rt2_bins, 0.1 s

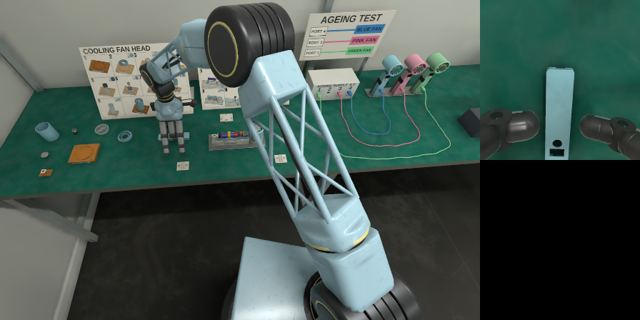R 592 591 54, 0 0 -100, -97 -26 0, 36, tips 0 -31 158, 30 125 157, 0 28 160, -30 123 159. Camera 9 217 796, 54 10 -83, 18 -98 0

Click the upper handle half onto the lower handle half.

0 128 128 127 128 128 128 194 128 128 128 128 128 128 128 128 128 128 128 128
